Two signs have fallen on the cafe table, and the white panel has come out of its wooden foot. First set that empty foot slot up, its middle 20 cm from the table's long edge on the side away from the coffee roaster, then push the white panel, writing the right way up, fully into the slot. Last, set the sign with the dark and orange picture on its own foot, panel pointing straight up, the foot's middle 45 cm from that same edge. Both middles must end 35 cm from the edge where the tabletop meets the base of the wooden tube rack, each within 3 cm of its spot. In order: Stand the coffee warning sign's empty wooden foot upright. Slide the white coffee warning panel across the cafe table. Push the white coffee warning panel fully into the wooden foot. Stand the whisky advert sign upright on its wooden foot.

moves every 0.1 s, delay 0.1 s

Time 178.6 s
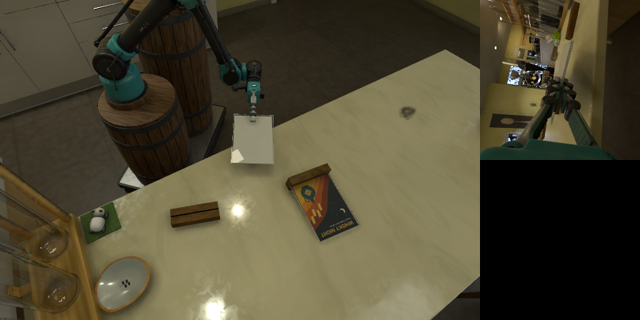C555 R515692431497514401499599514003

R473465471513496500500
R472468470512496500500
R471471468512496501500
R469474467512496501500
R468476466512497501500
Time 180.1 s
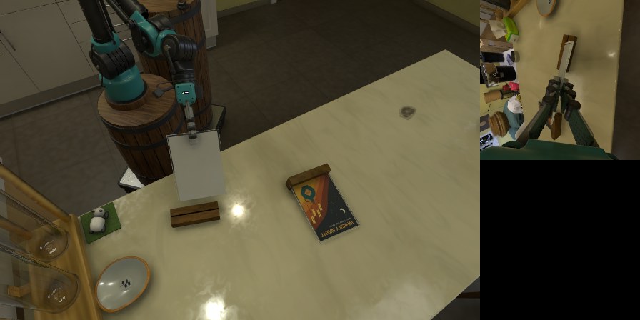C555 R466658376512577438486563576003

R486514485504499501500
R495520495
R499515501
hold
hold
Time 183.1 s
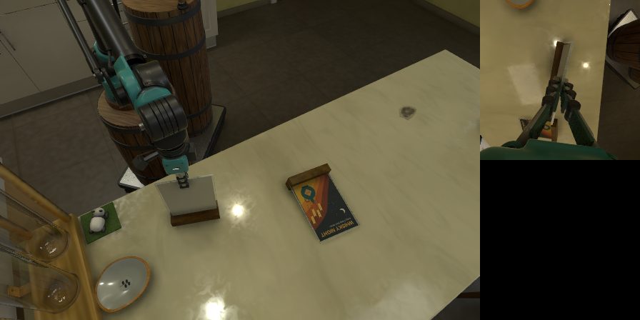C555 R465660340500600500481500598003

R499499501
R499503501
R499505501
R499504501
hold
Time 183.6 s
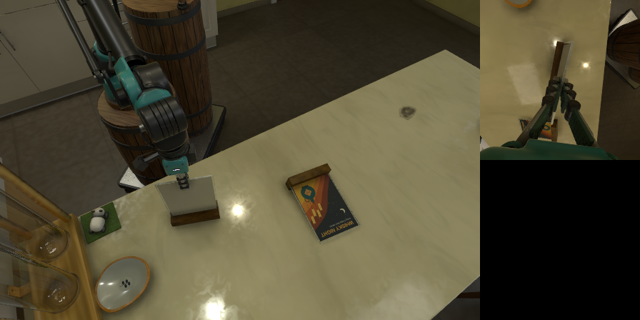C555 R465660340500600500481500598003

hold
R500497501
R500492501
R499491502
hold
R499496501
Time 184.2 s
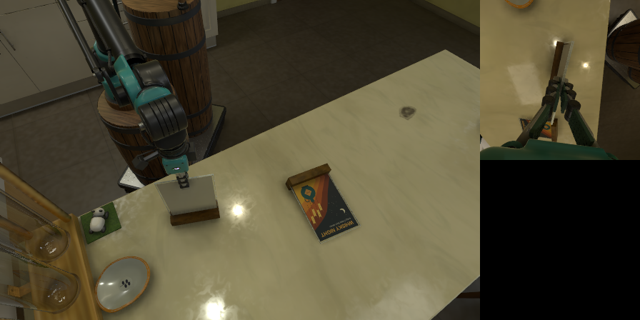C555 R465659340500600500481500598003

hold
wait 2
R499497501
R499496501
hold
hold
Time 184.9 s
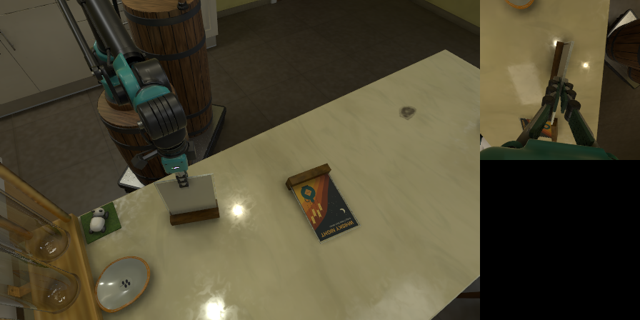C555 R465658340500600500481500598003

hold
R499502501
R499506502500500500524
hold
R500499501
hold
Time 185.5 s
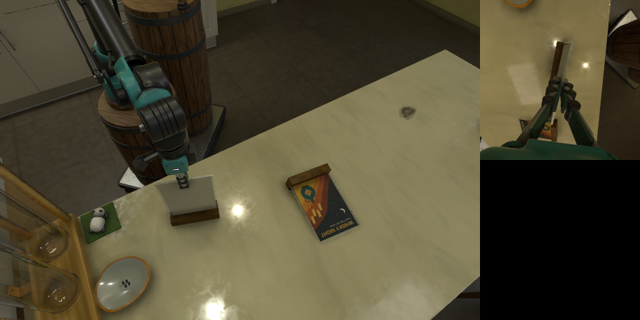C555 R465660340500600500481500598003

hold
hold
hold
hold
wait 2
R499477501
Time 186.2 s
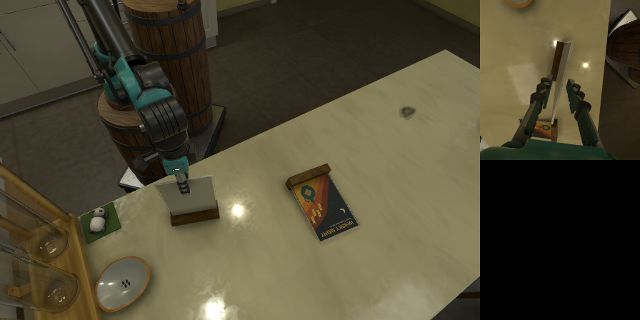C555 R465660340500600500481500598030

R501457502500500499504
R511455505501499498500
R525467509502498496509
R538484513503498495500
R545500515503498493508
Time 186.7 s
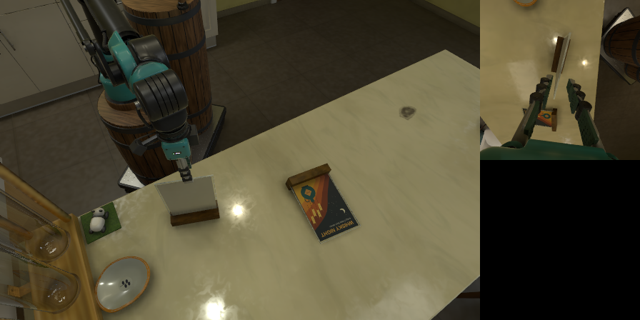C555 R471644341503600502480499598035

R548509515504498493500
R547512515504498493503
R547515515504497492500
R546517516504497492500
R545520515504498493500
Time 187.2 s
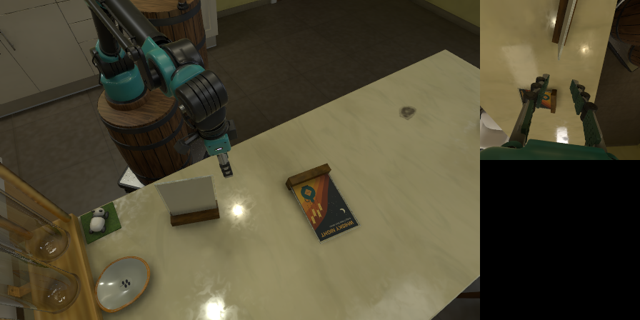C555 R496649349514599509475495597046

R545521514503498493504
R544522514503498493500
R544522515504498493500
R544523514504497493500
R544523514504497493503
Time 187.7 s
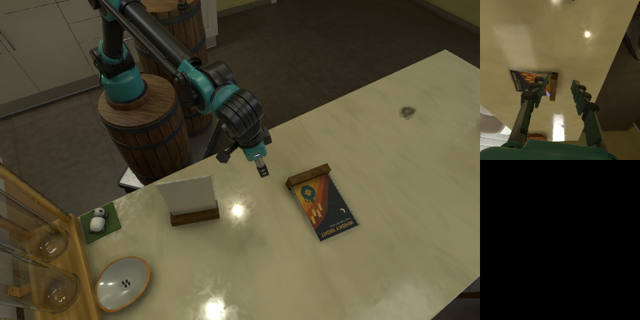C555 R520661357525595517471491595050

R543522514504498493500
R543522514503498493500
R543523514503498493500
R543523514504498493503
R544523514504498493500
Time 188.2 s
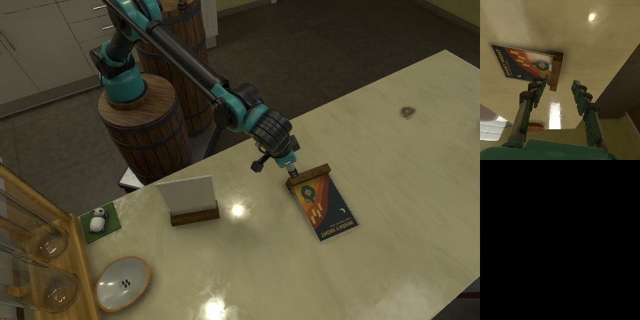C555 R544674364535591524465489593053

R540521513503498493500
R525512509502499495500
hold
R499498500
hold
